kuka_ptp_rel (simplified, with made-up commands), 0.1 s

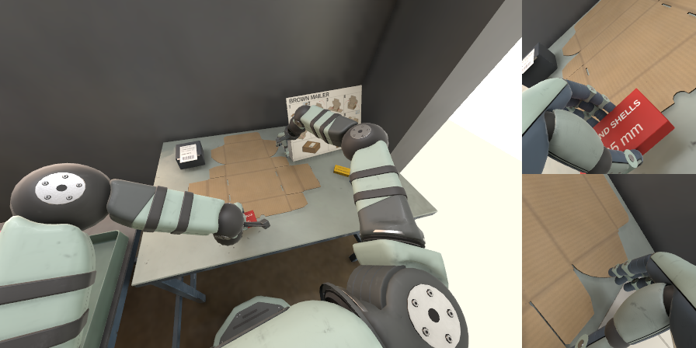R joints 106 36 49 53 42 -15 -59, 661 -373 870, -11 0 -99, 99 -4 -11, 81, tips 13 -10 103, 18 89 104, 3 90 105, -11 90 102. L joints 114 -7 64 115 62 29 30, 407 -87 852, 0 -20 -98, -100 9 -1, 47, tips 14 -11 104, 18 -70 105, 3 -70 105, -11 -70 102. Torso joints 677. Base. Head -23 48. Camera 126 -35 1408, 61 -26 -75, -39 -92 0

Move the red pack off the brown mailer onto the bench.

R: PTP_REL {A1 0.06, A2 0.16, A3 0.02, A4 0.17, A5 -0.03, A6 0.06, A7 -0.03}
L: PTP_REL {A1 0.24, A2 6.08, A3 -1.89, A4 0.47, A5 -6.28, A6 -0.89, A7 -11.10}
L: GRIP(32.5)
